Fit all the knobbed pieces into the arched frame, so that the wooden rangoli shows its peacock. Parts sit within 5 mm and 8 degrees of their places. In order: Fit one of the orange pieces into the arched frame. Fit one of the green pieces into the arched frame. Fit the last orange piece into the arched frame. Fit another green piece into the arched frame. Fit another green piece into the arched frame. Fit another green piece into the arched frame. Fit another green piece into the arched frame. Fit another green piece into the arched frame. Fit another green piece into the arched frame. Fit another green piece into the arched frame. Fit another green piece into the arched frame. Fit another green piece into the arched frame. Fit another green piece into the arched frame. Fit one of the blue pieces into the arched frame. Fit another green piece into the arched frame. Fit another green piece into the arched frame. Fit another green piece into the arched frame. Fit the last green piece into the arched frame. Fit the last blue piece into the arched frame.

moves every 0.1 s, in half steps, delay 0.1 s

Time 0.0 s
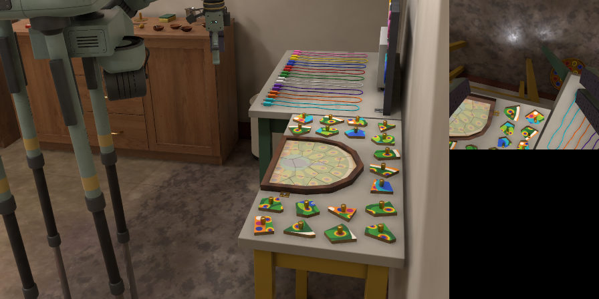C526 R489615650500600500502500600120e410578686

hold
B505500500
B518501500
B534501500
B546502500
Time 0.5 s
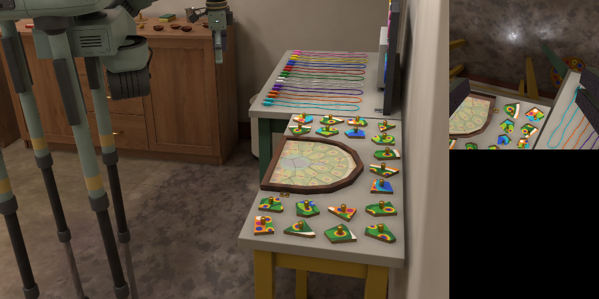C526 R493614650500600500502500600120e413578686

B549502500
B544502500
B532501500
B515500500
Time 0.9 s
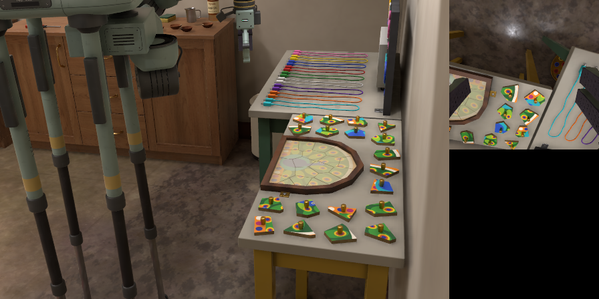C526 R514615650500600500502500600120e432578686

hold
hold
hold
hold
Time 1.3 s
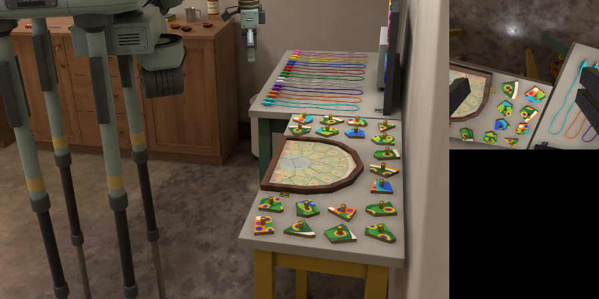C526 R515614650500600500502500600120e436578686

hold
hold
R504500483500502500500
R511500460500504500500
R521500430500508500500e558490503
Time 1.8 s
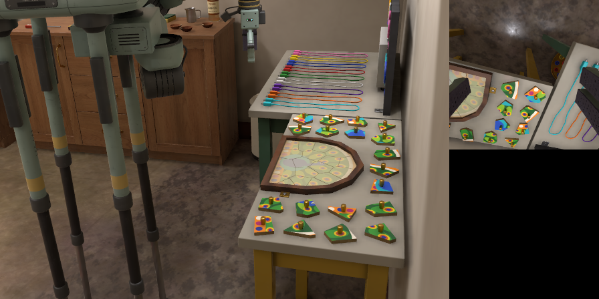C526 R515615649500600500503500600120e437578686

R529500405500510500500e587494505
R534500390500512500500e609492500
R533502386500514500500e619492491
R533508384498514500500e617488481
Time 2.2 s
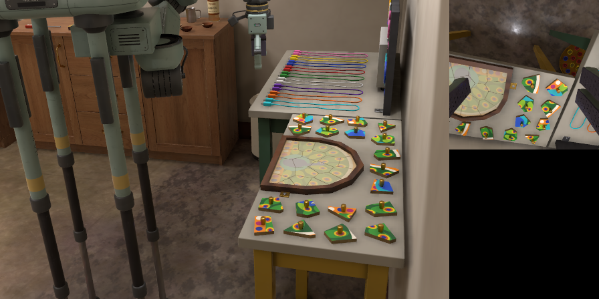C526 R521615631500600501509499600120e454575686

R534520381498514500500e630502474
R535536385500512498500e625504465
R535550385498512498500e627516456
R531554392498512498500e620524452
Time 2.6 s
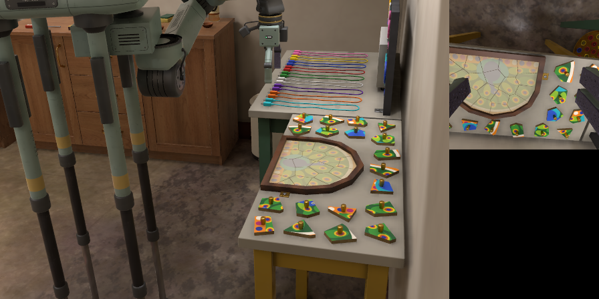C526 R528619606500600501519499598120e481574680

R527550403498512498500e602518446
R520538428498508498500
R514522456500504498500
R508510480
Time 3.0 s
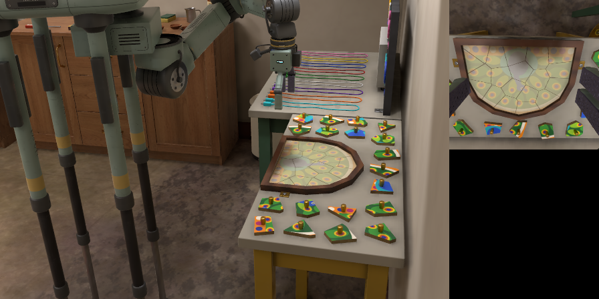C526 R534629586500600501527500596120e502577670

R503504495498500500500
hold
hold
R512500497500498500460e514516497
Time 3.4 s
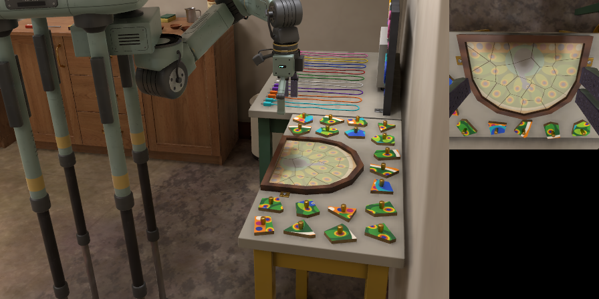C526 R535630583500600500528500596120e504577668

R527500492500494500460e530530489
R550500486500488500460e538522477
R569500480500484500460e538504467
R579500478500482498460e536496461
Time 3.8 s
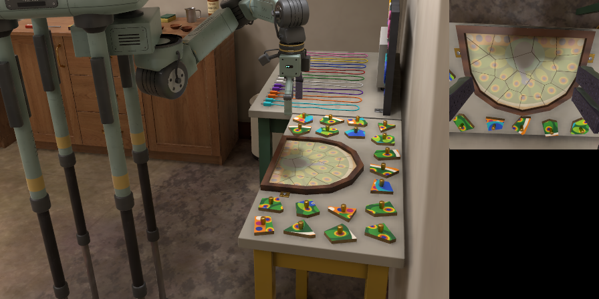C526 R542630581499600500522500598106e511581664

R579500478500482498460e534494459
R583500477500480498460e535494455
R582502475500480498460e536498453
R581510475500482498460e536504453
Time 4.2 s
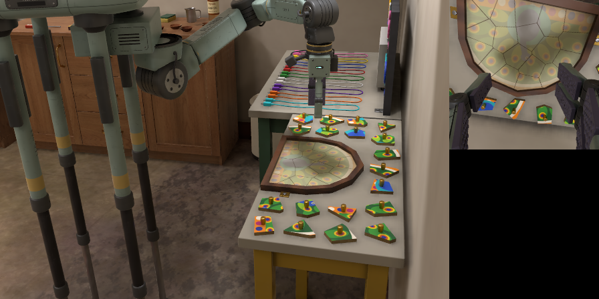C526 R557630577499600500510500600074e517580657

R581524477500482498460e536510453
R585548476500480498468
R583570477500480498500
R583588477500480498500
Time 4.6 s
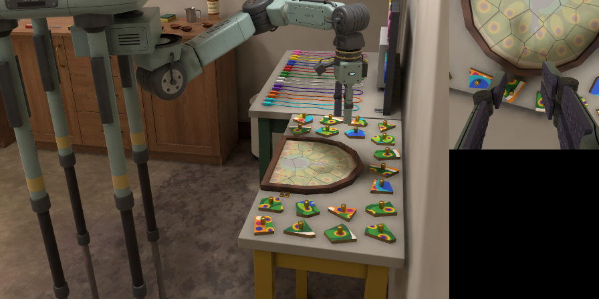C526 R575635572499600500496500600038e525583647

R581598477502480498500e540552450
R575588479502482498500e533544449
R565570481500486498500e526536453
R546546485500490498500
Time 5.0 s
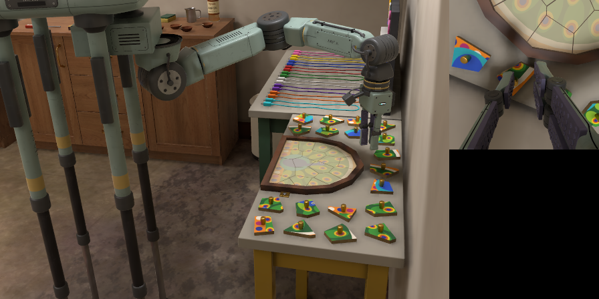C526 R592654567499600501482499598024e534594636

R529528491499494496500
R514512497499496496500
hold
R500500500
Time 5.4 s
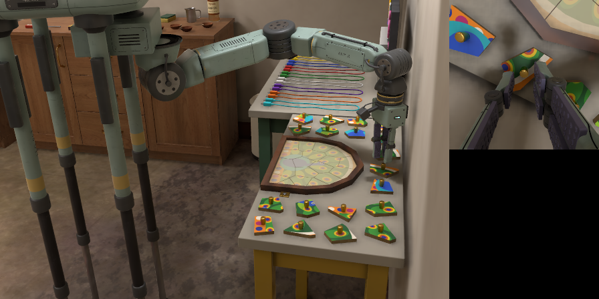C526 R598661565500600500476500597024e536598630

hold
R500502500
R500514500
R498528498
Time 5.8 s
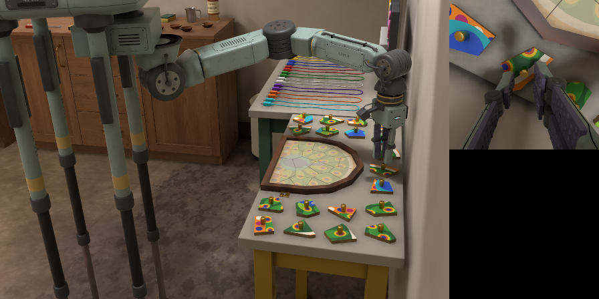C526 R599662565500600500476500597024e536598631

R498532498
R500524500
R500514500
hold
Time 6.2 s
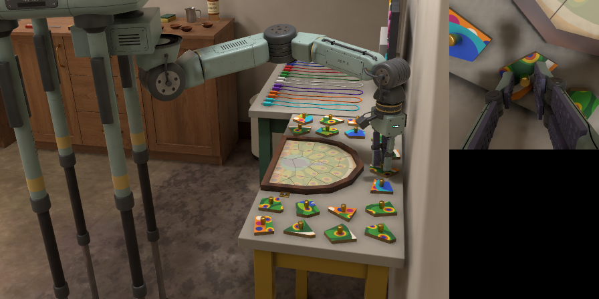C526 R598667565500600500476500597024e537601631

hold
hold
R500500500500500500476
hold
hold
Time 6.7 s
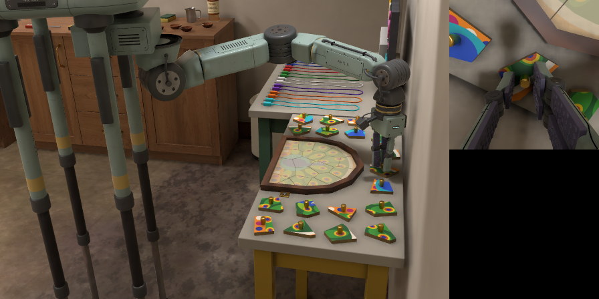C526 R598668565500600500476500597021e537601631

hold
hold
hold
R500486500
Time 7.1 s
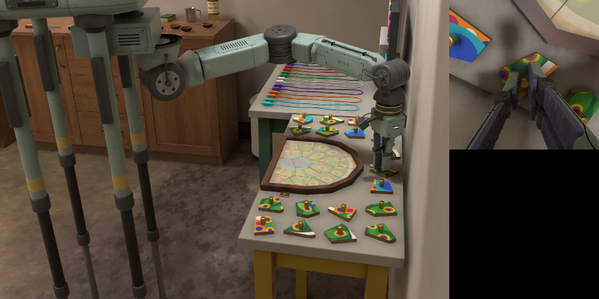C526 R598668565500600500476500597010e537601631

R500462502500502500500
R495448505500508500500e495470503
R483452508500520500500e492472512
R473466515500536500500e489482525
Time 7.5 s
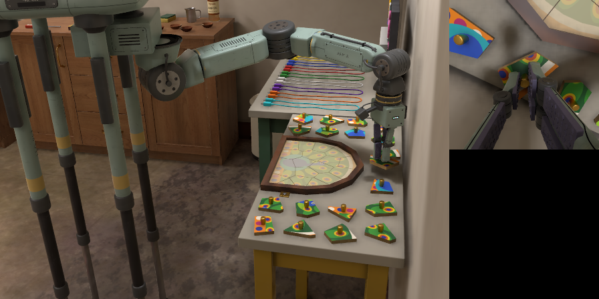C526 R597660565500600500480500598010e536598631

R464484521500552502500e484488537
R458496524500560502500
R456500524500560502500
R457500526500560500500
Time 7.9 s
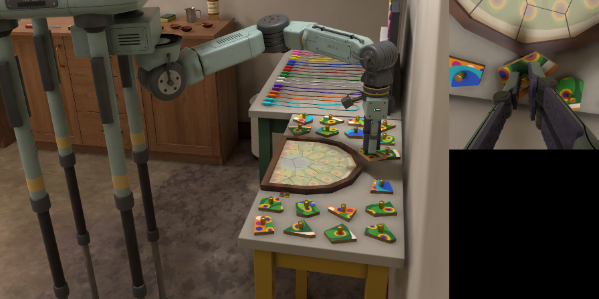C526 R590657570500600500518500598010e533595639

R457500526500562500500e479504544
R458500524500560502500e480500537
R460502522500554502500e481500533
R469508517500542502500
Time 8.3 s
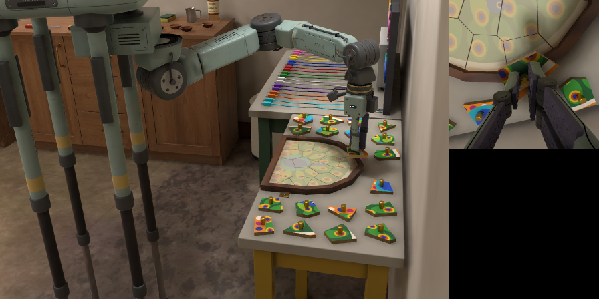C526 R581657575500600500558500582010e529596648

R480520511500528502500
R491526504500514502500
R497524503500506500500
R500514502
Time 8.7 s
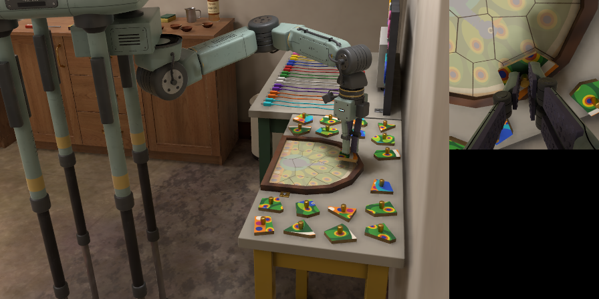C526 R577661577500600500572500570010e527598652

R500506500
R500502500
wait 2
R500502500
R500504500500498500500
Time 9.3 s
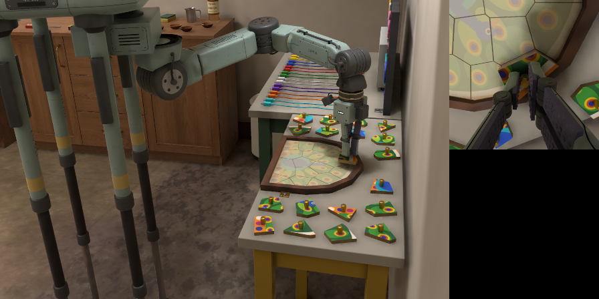C526 R577662577500600500572500570010e527599652

R500506500500496500500
R500508500
R500510500
R500508500
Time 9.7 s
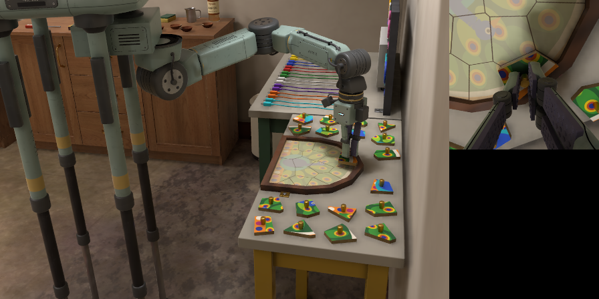C526 R577663577500600500571500571010e527600652

R502508500
R504508499
hold
R502502500
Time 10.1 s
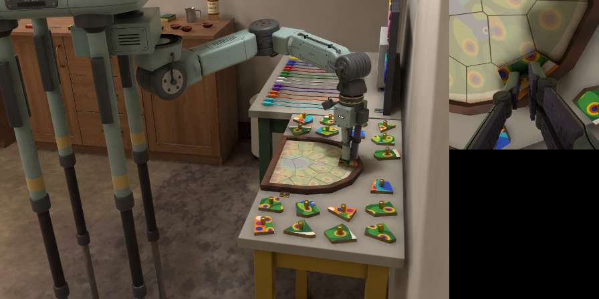C526 R577665577500600500571500571010e527601652

hold
hold
R502500500500500500514
hold
hold
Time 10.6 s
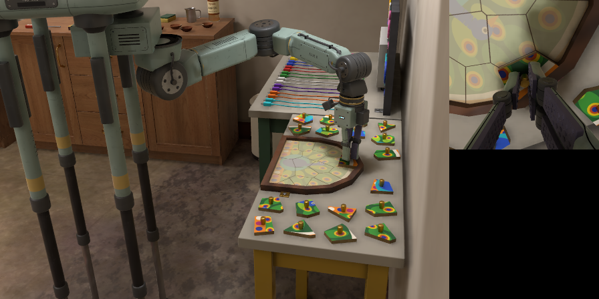C526 R577666577500600500571500571011e527601652

hold
R498500500
hold
R500488500
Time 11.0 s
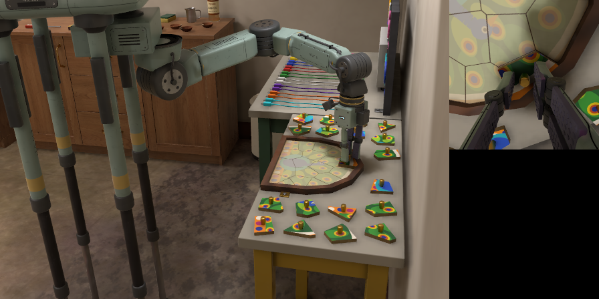C526 R577666577500600500571500571024e527601652

R500466500e498478498
R498456490e500472492
R491466471e506476482
R484484438
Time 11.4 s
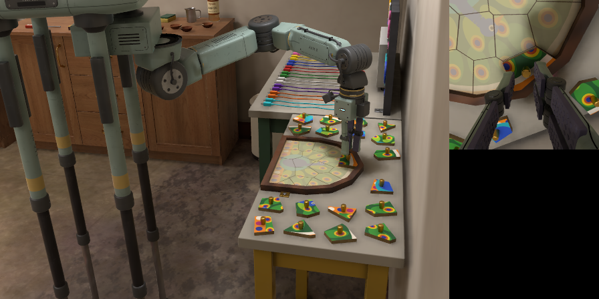C526 R577659576500600500571500571024e527598651

R476494403500502500500
R470498380e539498419
R467500372e538496407
R466500370e533496402
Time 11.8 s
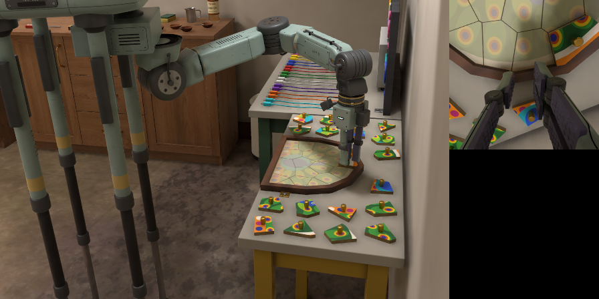C526 R572658554500600500571500570024e533596639

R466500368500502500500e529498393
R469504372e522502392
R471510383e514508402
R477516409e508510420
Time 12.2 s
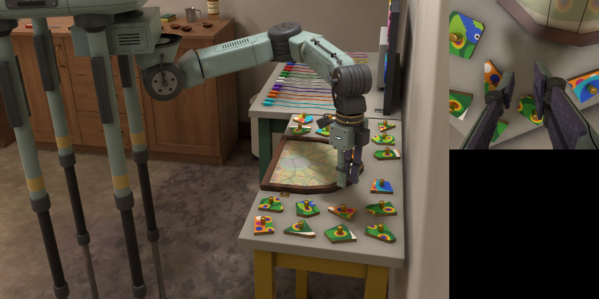C526 R565658527500600501572500570024e539596616

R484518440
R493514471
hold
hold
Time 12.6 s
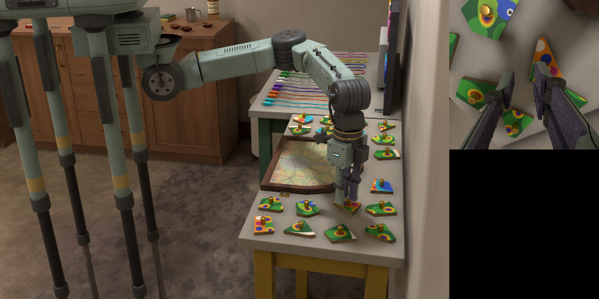C526 R562661516500600501572500570024e540598604

hold
hold
R506500509
R513500520
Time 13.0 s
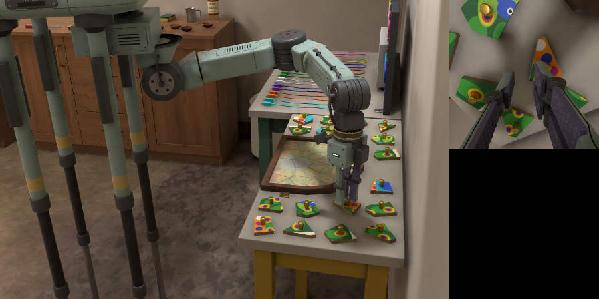C526 R562661516500600500572500570024e540598604

R517500529
R520500532
R514500524
R507500511
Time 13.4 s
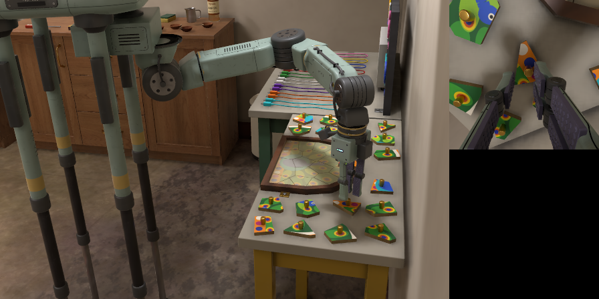C526 R566661522500600500572500570024e540599608

R502500502500502500500
hold
hold
hold
R498516498
